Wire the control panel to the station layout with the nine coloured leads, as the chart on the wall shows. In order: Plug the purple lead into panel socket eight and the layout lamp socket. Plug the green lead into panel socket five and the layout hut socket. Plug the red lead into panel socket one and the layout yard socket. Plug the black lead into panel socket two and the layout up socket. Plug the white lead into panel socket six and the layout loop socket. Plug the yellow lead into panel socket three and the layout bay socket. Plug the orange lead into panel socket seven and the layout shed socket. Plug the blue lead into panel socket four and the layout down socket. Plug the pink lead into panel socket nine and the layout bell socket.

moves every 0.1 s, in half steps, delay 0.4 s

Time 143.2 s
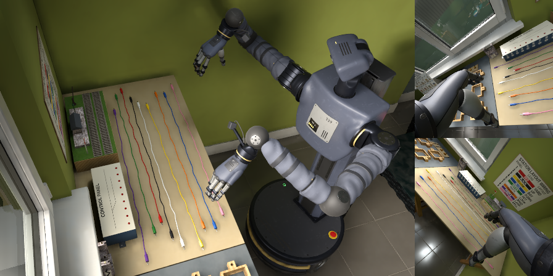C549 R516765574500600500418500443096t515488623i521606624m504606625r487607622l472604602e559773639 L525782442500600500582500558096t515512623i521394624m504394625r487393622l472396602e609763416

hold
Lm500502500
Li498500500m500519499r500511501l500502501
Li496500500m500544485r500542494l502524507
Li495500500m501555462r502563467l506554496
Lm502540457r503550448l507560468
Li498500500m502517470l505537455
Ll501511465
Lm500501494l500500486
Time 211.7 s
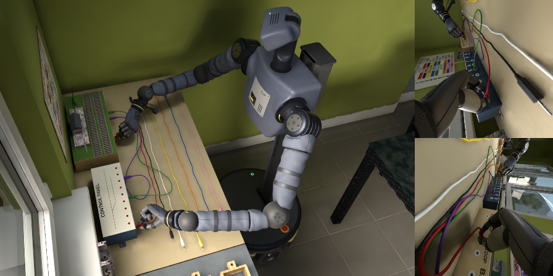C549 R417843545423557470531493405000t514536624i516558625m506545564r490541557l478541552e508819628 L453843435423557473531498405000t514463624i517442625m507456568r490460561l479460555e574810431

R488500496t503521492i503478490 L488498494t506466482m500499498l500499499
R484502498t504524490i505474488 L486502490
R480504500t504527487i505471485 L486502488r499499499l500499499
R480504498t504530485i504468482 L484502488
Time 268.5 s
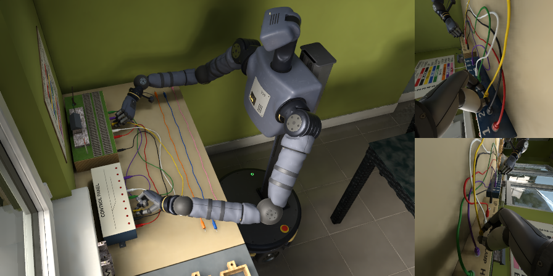C549 R410843564423557470531493405000t514536624i516557626m507544570r490540562l479540556e510820629 L448843451423557474531498405000t514462624i516442625m506456570r490460562l479461556e569814436

R496498500t506535482i508464479m500500497 L498500498t507465482i506534481m500500497
R494498500i508463478m500501498r499501498l500501498 L494500496t507465481i506535480r500499499
R490500498m500501498 L490498496m500499498l500499499
R486500496500500500500 L488500492
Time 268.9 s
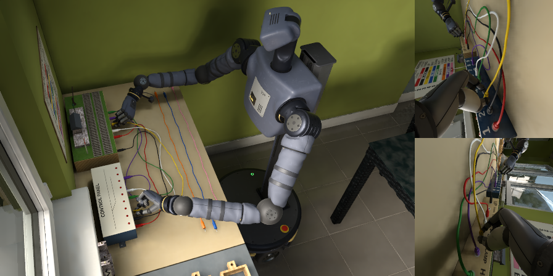C549 R410843564423557470531493405000t514537624i516557626m507544566r490541559l479540553e510820629 L448843451423557474531498405000t514462624i517442625m506456566r490459558l479460553e569814436

R482500498 L486502488m500499499r499499499l500499499
R480502498 L486502488
R478502497 L484502488
R478502497 L482502488
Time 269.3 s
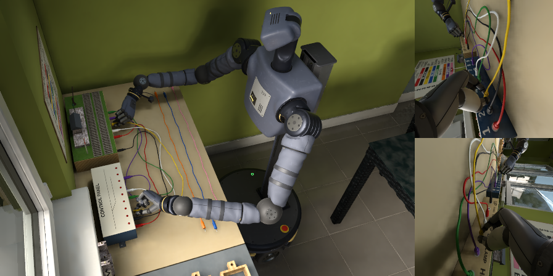C549 R410842564424557470532493405000t515537624i516557626m507545563r490542556l478541551e509820628 L447843451423558474531499405000t515461624i516442625m506456563r490459557l479459552e568814436

R478500499 L482502486
R478502499 L480502486
L480500486
L480500488
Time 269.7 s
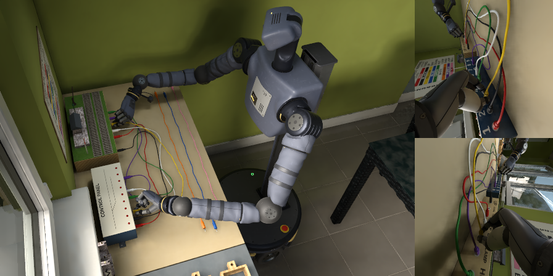C549 R409842564424557470532493406000t516537624i516557626m507545563r490542556l478542551e508820627 L447843450423558474531499405000t515461623i517441625m506455563r490458556l478458551e567813436

L480502488
hold
L484502490
R482500498 L488502490
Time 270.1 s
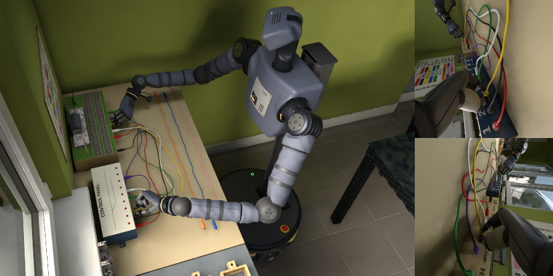C549 R408842564424557470532493406000t516537624i516557626m507545563r490542556l478542551e507819627 L447842450423558475530499405000t515461623i517441626m506455563r490458556l478458551e567813437

R486502498t501518493i503480492r500501500 L490502492t502482493i503520492
R496502498t499500500i500499500r500500499 L498502500t500501500i500501500
R498502498t500499500i500501500r500499500 L500502502t500502500i499499500
R498502498t500498500i500503500r500499500 L500502502t500502500i499498500
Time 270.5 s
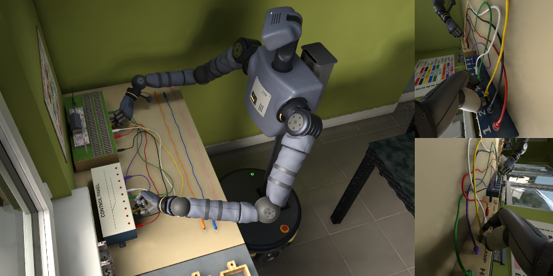C549 R408842564424558470532493406000t516537624i516557626m507545563r490542556l478542551e507819627 L446842450423558474531499405000t515461623i517441626m506455563r490458556l478458551e566813437

R500492500500500498500t500497499i500503499 L500492502500500498500t500503500i499497500
R504476502502500494500t500495499i499506499m500500502r500500502l500499501 L502476504502500494500i499497500
R512456512504504490500t500495500i500504499m500497504r500501504l500499503 L514456504504494490500t500503500m500500501
R525442527504512486500t500498501i500502500m500500505r500499505l501497504 L534442501504486486500t500503500i500500499m500500502r500502503l500501501
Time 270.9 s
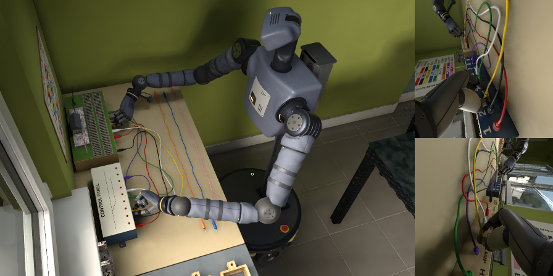C549 R408842563424557470532493405002t516535624i516559627m507545563r490542556l478542551e508820627 L446842450422557474531498405001t515463624i517440626m506455562r490458556l478458551e567813436

R537444545502522486500m500498506r500499503l501499505 L554444499500478486500t500503500i500501499m500501507r500502506l501502505
R547460557500532492500m499500507r500499506 L568460498498470490500m500501505r500501505l500502504
R551478563498536498500l500500503 L574480496496464494500i499500500m500501507r500500503l500500504
R549488563496536500500m500501503r500501503e577506548 L572488496496462498500m500500505r500500502l500501504
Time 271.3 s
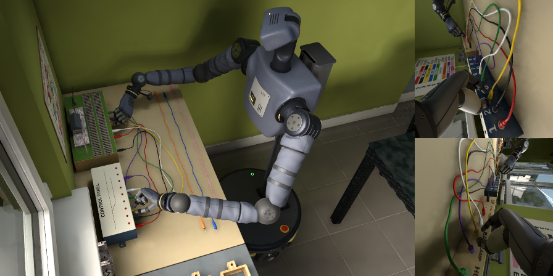C549 R409838564426561472530493405009t516530624i515564625m507544565r490541558l478541552e507818630 L447838451426561473533498406005t515466624i516436626m506455563r490458556l478458551e567811435

R545494561498536500500m500501502r500500502l500500502e575514530 L566494494498462498500m500500505r500500502l501501504
R541498555500536498500r500500501e568520512 L562498493500462496500r500500502
R537502549500538498500 L558502493502462496500r500500502
R533504547500538496500 L554504495504462496500r500500502
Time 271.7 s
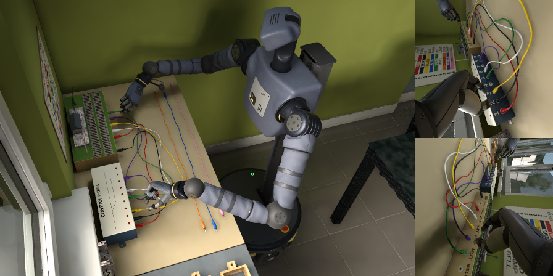C549 R419829577425566488509492401008t516530625i516564626m506543572r490540564l479539557e517815643 L461829450438566458552494415007t515469624i516437625m506456569r490460562l478460555e576811430

R531506547498536494500 L548508497504464496500r500500502e519532532
R529508543498536492500 L544508497506464498500
R527512539498536492500 L542510497508464498500
R527512537498536492500 L540512495510464498500
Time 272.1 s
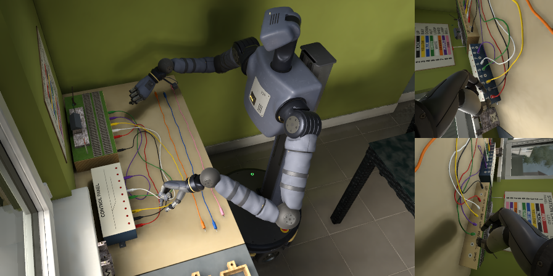C549 R428828590425566508482491402009t516530625i516564626m506544574r490540566l478539559e532819647 L475828447453566442573493432007t515469624i515437625m507457574r490460564l479461559e585816433

R525510537498536490500 L538514495510464500500
R523512535498536490500 L538514495510464500500
R523514533496534492500 L536514495510464502500
R523514531494534492500 L536512495510464502500
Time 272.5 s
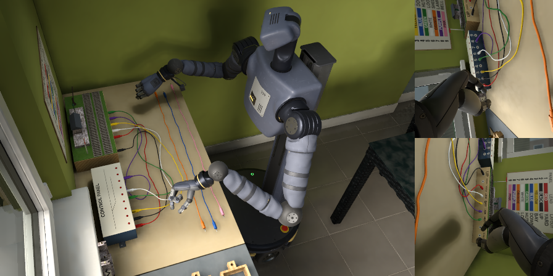C549 R435830600433570525456490411009t516530625i516564626m506544574r490540566l478539559e542825642 L486830446471570435589494454007t515469624i515437625m507457574r490460566l479461559e590822439

R521512534494534490500 L536514495510464504500
R519512534494534490500 L536514493510464504500
R521514532494534492500e507520458 L536514493510464504500
R521514534494534492500 L536514493510466506500
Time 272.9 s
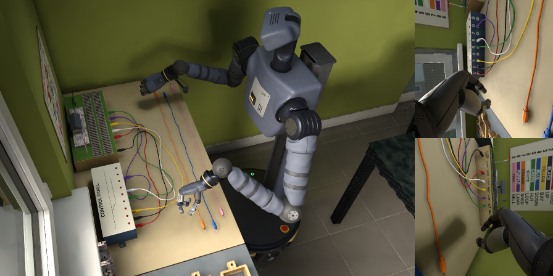C549 R441833608447575539433492426009t516530625i516564626m506544574r490540566l478539559e548830635 L495833445488575435598498479007t515469624i515437625m507457574r490460566l479461559e592827446

R519512532494532494500 L534512493508470506500
R517510528494528496500 L528510493506474506500
R512508520496520496500 L522508497506480504500
R506504512498512496500 L514504498504486502500
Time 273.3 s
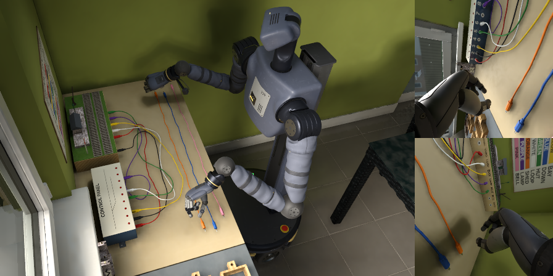C549 R446836616463580547416493446009t516530625i516564626m506544574r490540566l478539559e550834627 L504836444502580441600502506007t515469624i515437625m507457574r490460566l479461559e595831453

R502502506498506498500 L506502498
hold
hold
hold
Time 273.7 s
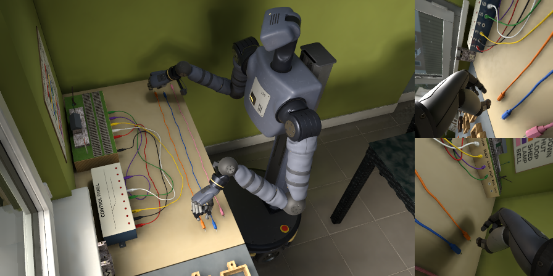C549 R450838622476584549407494464009t516530625i516564626m506544574r490540566l478539559e552836621 L510838443510584447596505526007t515469624i515437625m507457574r490460566l479461559e599834458

hold
L498500502
hold
hold
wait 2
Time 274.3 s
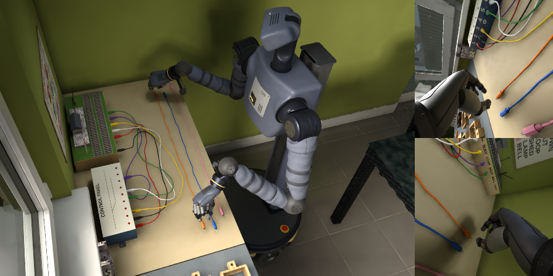C549 R451839623478584549406495467009t516530625i516564626m506544574r490540566l478539559e551836620 L511839442511584448596505529007t515469624i515437625m507457574r490460566l479461559e599834459

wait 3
R500510500510502504500 L500510500490502498500
R500520498518502508500 L500520502482504494500
R502528498524502507500 L500528504476504493500
R502532498526504509500e532498497 L500532504474506493500
R502536496528504509500e530494507 L500536504472504493500
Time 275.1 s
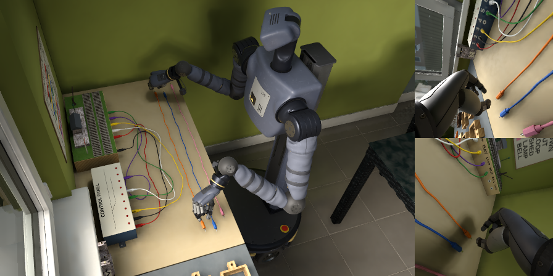C549 R450839623478584550406495467009t516530625i516564626m506544574r490540566l478539559e551836621 L511839443511584447596505528007t515469624i515437625m507457574r490460566l479461559e598834459

R502536496528502509500e528498501 L500536502472502493500
R502532498524500509500e522500497 L498532502476502495500
R500524496518500506500e514498502 L498524502482502496500
R500516498510500504500e504496510 L500516502488500498500
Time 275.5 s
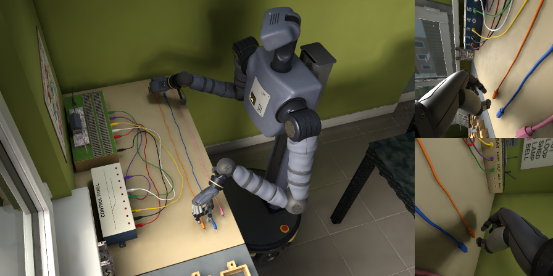C549 R451845623474572565405495468009t516530625i516564626m506544574r490540566l478539559e557837619 L511845443513572432597505524007t515469624i515437625m507457574r490460566l479461559e601834459

R500510498506500504500e500496514 L502510502494500498500
R502506500 L500506500t501501501
R500504502 L500504500500500500500t502502501
L500504500t503502501
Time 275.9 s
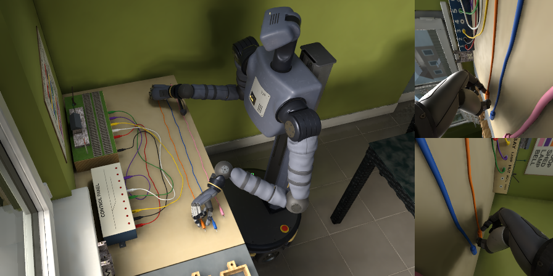C549 R451851623471558576405495468008t515530625i516564626m506544574r490540566l478539559e561836620 L511851443515558420597505522007t514469624i515437625m507457574r490460566l479461559e602834460

R498502500
Rt502504500i500496500 Lt503498501i500504500
Rt502505500i500495500 Lt503496500
R500502500i500494500 Li501505500
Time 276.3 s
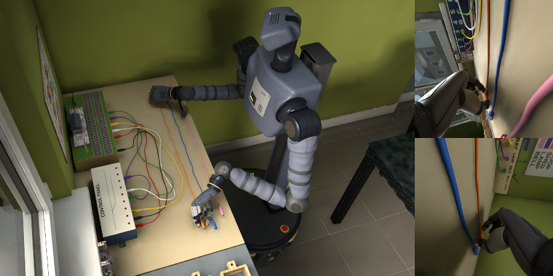C549 R451851622470557577406494468008t513531624i516564626m506544574r490540566l478539559e561835621 L511851443515557419597505522007t513468624i515437625m507457574r490460566l479461559e602834460

Rt502505500i501494500 Lt502494500i501506500
Rt502505500i501493500 Li501507500
Rt502502500i501496499 Lt502495500i501508499
Rt502507498i501491497m500500499r500500499 L502506498t502496499i501507498
Rt503513495i503486494m500500497r500500497l501500497 Lt503491497i502512496m500500498r500500498l500499498
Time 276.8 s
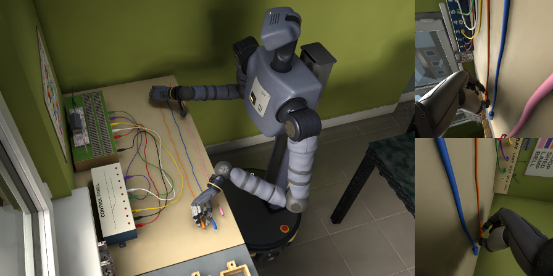C549 R451851623470557577406494468003t513534624i515560626m506544574r490540566l478539559e561836621 L511851443515557419597506522004t513467624i515439626m507457574r490460566l479461559e602834460

Rt503516494i503484493 Lt503485494i503517493m500500497r500500497l501500497
Rm500500497r500500497 Lt503485494i503517493m500500497r500500497l501500497
Rt502516495i502483494m500500497r500500497l501501498 Lt503484495i503519493m500500497r500500497l501499497
R500500498i503483494m500500497l501501498 L502502500t503485495m500500497r500500497l501499498
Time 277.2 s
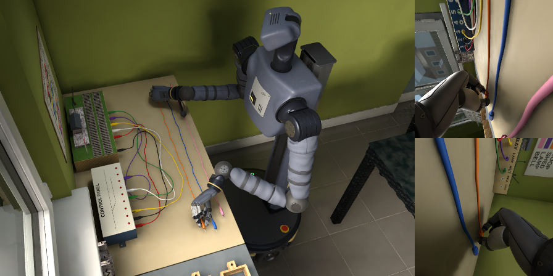C549 R451851622470557577406494468001t513535625i516558626m506544574r490540566l478539559e561836621 L511851443515557419597506522000t513464625i515441627m506457574r490460566l479461559e602834460

R502494498m500500497r500500497l500500498 L502498502m500500497r500500497l500500498
R502482494t503513496i503485495m500500497l500500498 L500490504m500500497r500500497l500500498
R500468492500500498500t502509497i501490497m500500497r500501497l500500498 L498478506t502487496i503516495m500500497l500500498
R492444486498496494500t502508498i501492498m500500497l500501498 L490458514500504500500t502491498i502511497m500500497r500499497l500499498
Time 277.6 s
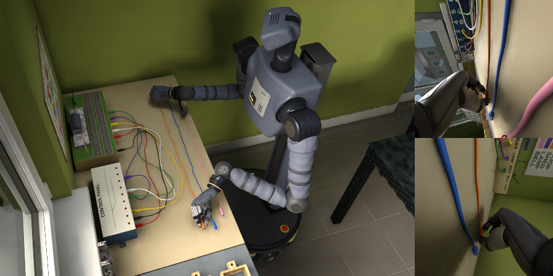C549 R451851623470557577406494468000t514536624i516557626m506544570r490540562l479540555e561836621 L511851443515557419597506522000t514462624i516441626m507456570r490460562l479460555e602834460

R477424479496492490500 L484444520502510500500t502492498i502509497m500500497r500499498
R455420475494488482500i501491497r499501499 L475444525504520498500i501508497m500499498r500499499l500499499
R435426474493482474500 L467454527506528498500t502490497r500498500
R429438476495478474500t501510497r500501500 L463462525508532500500e481488472
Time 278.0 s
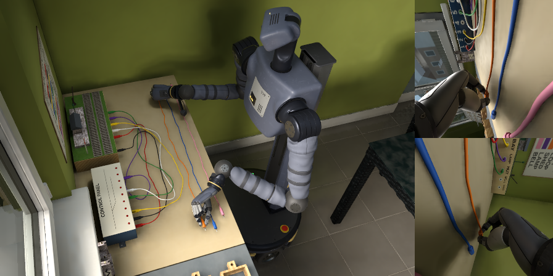C549 R451847621471557577405495468000t514536625i517557626m506544566r490540559l479540553e560836621 L511849443515558420597505522000t514463624i516442626m507456567r490460559l479460553e601834461

R433450478496474480500t502512496i502490496r500501499 L465468523508534500500
R444466481496470486500t502513496i502488496m500501499l500501500 L467470523508534498500i501510497m500500501
R454480487498466492500t502514495i502486495l500501499 L466472521508532498500
R460492489498462498500t502515495i502485495m500501499r500501499 L462474521508532498500i501509497
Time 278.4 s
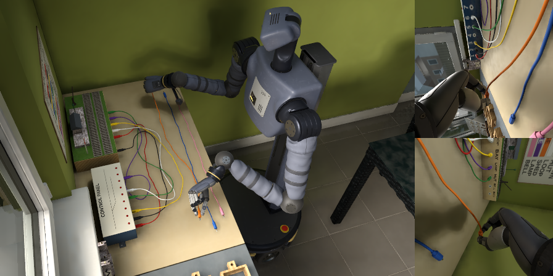C549 R442831616471564572409505459001t514535625i516557626m506544565r490542557l479541552e540835622 L505837449504560420600504508000t514464625i516443626m507455564r490459557l478459552e596834459

R464498491498462502500t502516494i503483493m500500499 L462476521506534498500t502489497i502510497
R470504493498462504500 L462476521506534496500t502488496i502512496m500500499r499500499
R474508493498462506500 L462478521506532496500t502486495i502513495m500500498
R476510493498464508500i503484494 L460482521504532498500t502485495i502515495l500499499
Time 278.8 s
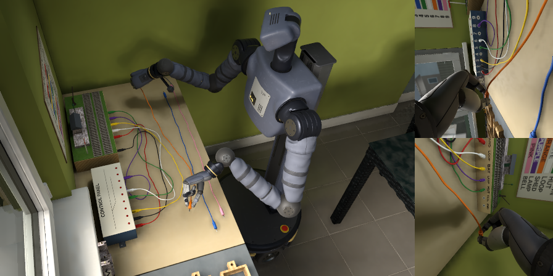C549 R429824612464569563421515440000t514536625i516557626m506545564r490542557l478542551e523829625 L497831454486564425599503484000t514464625i516442626m507455565r490457557l478459552e592831453

R478512495496464508500 L458486521504534498500t502484494i503516494r500499499
R478512497496464508500 L455488523502534498500t503483494i503517494
R478514499496464508500e505484528 L453492525502534498500
R480518496494462506500t502514496i502486495e501484524 L451498527500534498500
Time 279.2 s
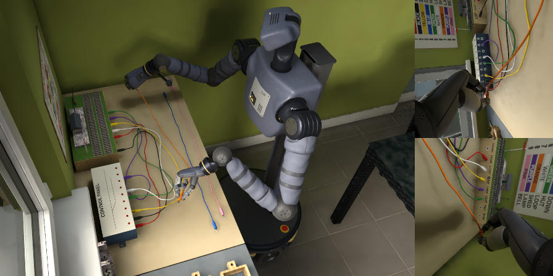C549 R420824609444568548444512418000t514535624i516556626m506545563r490543556l478542551e523824634 L487825460468568434590501457000t514464625i516443626m507455564r490458557l478459552e584826446

R480518496494462506500t502516495i502485494 L447502529498534500500
R480516500492464506500t502514496i502486495 L443508531498534502500
R480516500492464506500t502510497i501491497 L441516533496532504500
R478516499492464506500t502511496i501489496 L437524535494532508500
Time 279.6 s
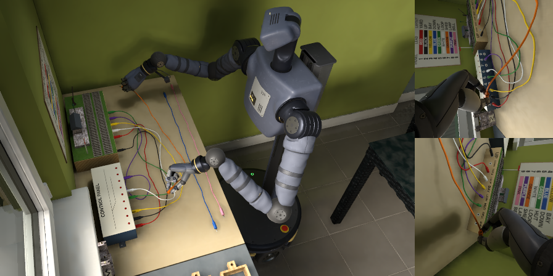C549 R416827608431565532464508407000t514536624i517557626m506545563r490543556l478542551e524821639 L477823465456569443579500438000t514463624i516443626m507455563r490457556l478458551e579823442

R478516497492464506500t501508497i500492497 L433530538494532510500
R478516497492464506500m500500501r500500501l500500501 L433536536494532510500
R478514499492464504500t501509498 L437536535494530510500
R480512498492468504500r500499501l501499501 L449528529496526510500
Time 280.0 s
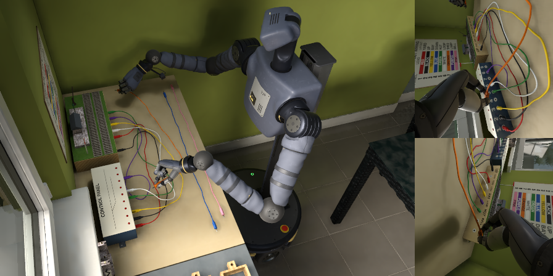C549 R410831606422563506494501400000t514536625i517557626m506545563r490543556l478542551e520817643 L463826473440567455559499419000t514463624i516443626m507455563r490457556l478458551e569819441

R484510498494474504500 L460520521496520508500
R490506496496484502500 L476514513498512506500
R494502498498490500500 L486508508500506504500t502486495i502515494
R498502498 Lt503488496i502513495
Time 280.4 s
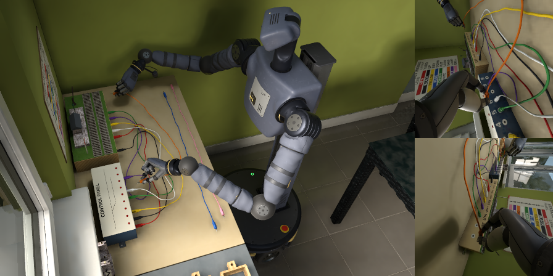C549 R406834605421560484517496402001t514535624i516557626m506545564r490543557l478542552e514815641 L450832480429561466541498409000t514463624i516443626m507455563r490457556l478458551e563816442

L500502500500502500500t502492498i501508497
Lm500500501l501501501
Lr500501501
Lt502490497
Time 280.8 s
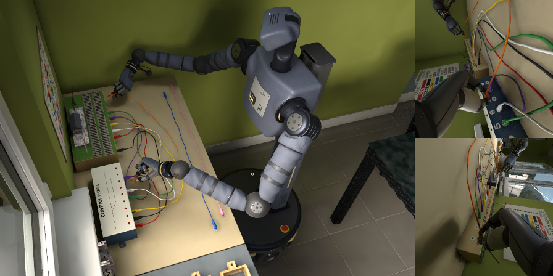C549 R403835604424557470532493405001t514535625i516557626m506545564r490542557l479541552e507812637 L443835484423557473532499405000t513464624i516443626m507455563r490457556l478458551e558814443

L500498500
R502498502 L500498502
hold
R498506500t501512496i502488496 L498508500t502488496i502512496
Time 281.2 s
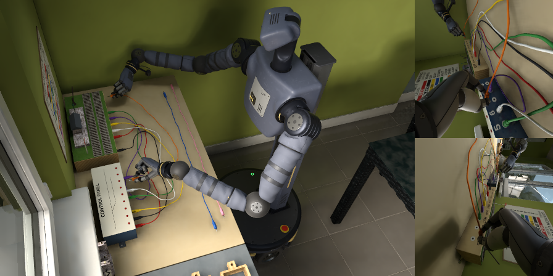C549 R403835604424557470532493405001t514535625i516557626m506545564r490542557l479541552e507812637 L443835484422557473531498405001t514464625i516442626m507455564r490457556l478459551e558814443

R494520498t501513496r500501499 L494520498t502487496i502513496
R490530496m500500499l500501499 L490528496m500500499r500499499
R486532494i502487496 L486530496l500499499
R486522492t502512496 L486522496
